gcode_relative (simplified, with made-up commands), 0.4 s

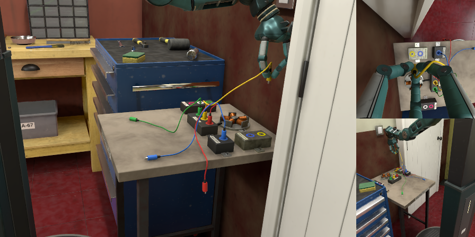R 692 -14 1025, -3 -24 -97, -96 29 -4, 7, tips 0 -13 151, 8 5 150, -11 6 151. Base. Camera 338 -949 1246, 9 93 -36, 100 -9 3

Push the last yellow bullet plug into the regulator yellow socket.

G91 G1 X0.0 Y0.0 Z0.0 A0.0 B0.0 C0.0 S11.8
